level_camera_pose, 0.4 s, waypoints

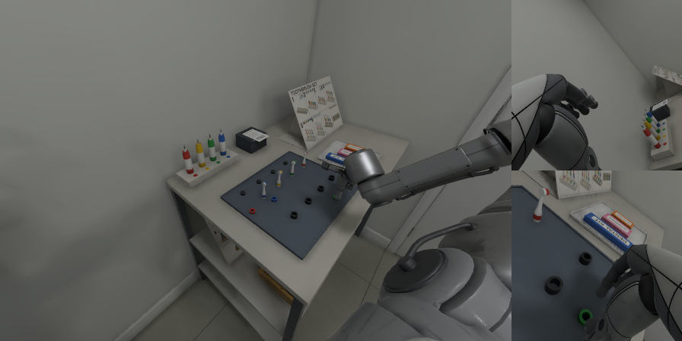R 298 508 542, -7 99 8, 49 -3 87, 17, tips 16 27 122, 17 75 124, 7 47 80, -11 44 71. L -461 182 223, 21 75 62, -29 66 -70, 104, tips 9 10 133, 25 -112 135, 6 -113 135, -11 -113 131. Base. Head -32 37. Camera 551, 0 61 80, 100 0 0
R574627386493599508549497587017t500500500i500500500m500500500r500500500 L385545306521575562471566430104t500500500i500500500m500500500r500500500 B500500500 E500500

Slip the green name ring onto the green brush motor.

R574635386493599508549497587017i500499500
